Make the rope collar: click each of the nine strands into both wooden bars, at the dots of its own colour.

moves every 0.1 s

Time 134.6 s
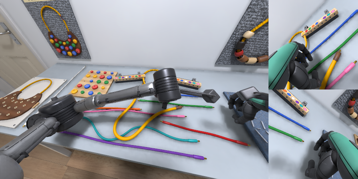C544 R586585299500600500533500595016t517525606i517568608m506543575r490540566l479539560e626534204 L530586317503600507466507406015t517474606i517432608m507457574r490460566l479461559e438566293 E510527

hold
hold
B496500500
B484499500
B467499500
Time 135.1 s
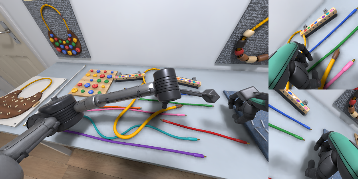C545 R586585299500600499532501595016t517525606i517568608m506543575r490540566l479539560e626534204 L530586316502600506466507406015t517474606i517432608m507457574r490460566l479461559e438565293 E510527

B453498500
B447498500
B450498500
B461499500
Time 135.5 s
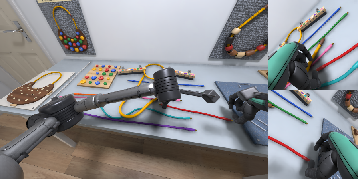C544 R586585300500600501533499595016t517525606i517568608m506543575r490540566l479539560e626535207 L530585317503600507466508406015t517474606i517432608m507457574r490460566l479461559e439566297 E510527

B478499500
hold
hold
hold
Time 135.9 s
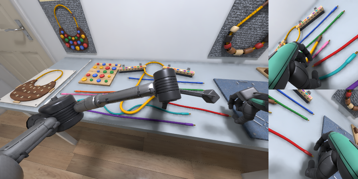C544 R586585299500600500533500595016t517525606i517568608m506543575r490540566l479539560e626534203 L530586317503600507466507406015t517474606i517432608m507457574r490460566l479461559e438565293 E510527

hold
hold
hold
hold
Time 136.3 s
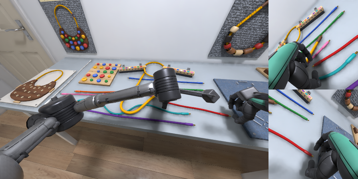C544 R586585299500600500533500595016t517525606i517568608m506543575r490540566l479539560e626534204 L530586317503600507466507406015t517474606i517432608m507457574r490460566l479461559e438566294 E510527

hold
hold
hold
R500503502t500503500i500496500 L501503503t500497500i500503500
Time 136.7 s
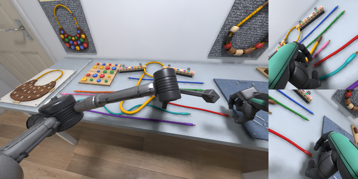C544 R586585299500600500533500595016t517525606i517568608m506543575r490540566l479539560e626534204 L530586317503600507466507406015t517474606i517432608m507457574r490460566l479461559e438566294 E510527

R501508505t500502500i501498499 L503508507t500498499i500502499
R502515510t500506498i501494497m500500498r500500498l500500498 L505515512500501500500t501494498i501506498m500500498r500500498l500500499
R503519512500501499500t500503500i500497500m500501500r499500500l499500500 L506518515t500497500i500503500m500500501r499500500l500501500
R502520511t500502499i500496499m500500499l500500499 L505520514500501500500t500497499i500504499m500500499r500500499l500500499
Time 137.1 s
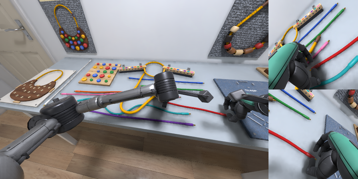C544 R587591303500600500533500594008t517530605i518563607m506543574r490540565l478539559e626538207 L532592322502600507465507407008t517470606i518436607m507457574r490460565l479461559e439567293 E510527

R501518508t500498501i500500501m500500501r500500501l500500501 L504518510500501500500t500502501i500500501m500500501r500500501l500500501
R500515504t500499500i500498500 L502516504t501500500i500502500
R500514501t501506498i501494498m500500498r500501498l500501499 L500514501t501494498i501507498m500500498r500499498l500500498
R500511499t500501500i500499500m500501500r500501500l501500500 L499511500t500499500i500501500m500499501r500500501l501500500
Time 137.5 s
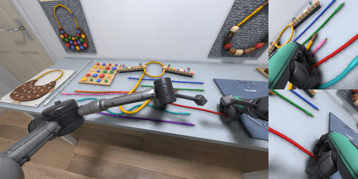C544 R587597305500600500533500594004t518532605i518560606m506543573r490541565l478539559e626542210 L533598324503600507464508407004t518467605i518439607m507457573r490460565l478461558e438569292 E510527

R500507500t500500501i500503501m500500501r500500501 L499508500i500498501r500500501
Rl500500501 Lt499503502
Rt500497502i499505503 Li499497502
R500505500t500500502i500500503 Lt500500502i500501501
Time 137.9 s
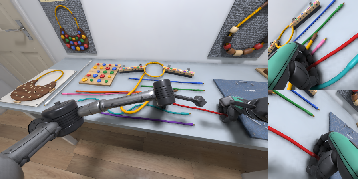C544 R587598305500600501533499594004t518533605i519561606m506543574r490540566l478539560e626542210 L533598324503600508464509407006t518467605i518437607m507456574r490460566l479461560e438570292 E510527

Rt500502502i500498502 Lt500498502i500504501
R500505500i500497502 Lt500498502
Rt500504501i500496501 Lt500497501i501505500
Ri500496501 Li500500499
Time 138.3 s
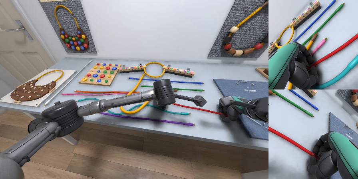C544 R587597305500600501533499594001t518535606i519558607m506543574r490540566l478539560e626542210 L533598324503600508464509407002t518464606i518438608m507456574r490460566l479461560e438570292 E510527

Ri500496501
Rt500500499i500499499 Lt500499501
Rt501505497i501494497m500500498r500500497l501500498 Lt500499501
Rt501510494i502490494m500500497 Li500499501
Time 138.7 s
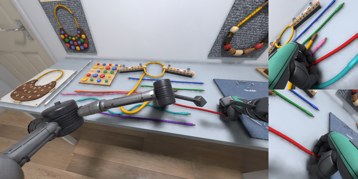C544 R587598305500600501533499594000t518536605i519557606m507543573r490540565l479539559e626542210 L533598324503600508464509407001t517463605i518437607m507456574r490460566l479461560e438570292 E510527

Rt501511494i502489495m500500497r500500497l501500497 L500507501t500502500i500502500
Rt501511494i502489495m500500497r500500497 Lt501496497i501507497m500500497r500500498l500500498
Rm500500497r500500497l501500498 Lt501491495i502512495r500500497l500500497
Rm500500497r500500497l500500498 Lt501490494i502512494m500500497r500500497
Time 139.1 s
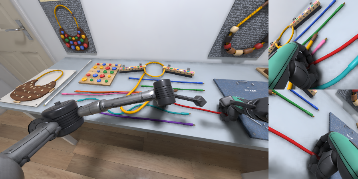C544 R587598305500600501533499594000t518538604i519557606m507543570r490540561l479539556e626542210 L533598324504600508464509407000t518460603i518439606m507456572r490460564l479461557e438570292 E510527

Ri502489495m500500497r500500497l500500498 Lt501492496i502511495m500500497r500500497l501500497
Lm500500497r500500497
Rm500500497r500501497l500501498 Lm500500497r500500497l501499498
Lt501492496i502511495m500500497r500500497l500500498
